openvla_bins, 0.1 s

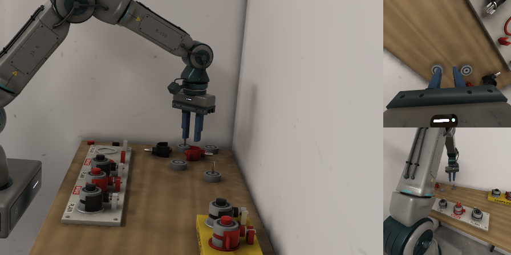R 0 22 1604, -7 96 27, -82 -21 53, 28. Camera 543, 8 -97 -24

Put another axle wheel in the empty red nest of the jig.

140 135 133 127 128 128 65
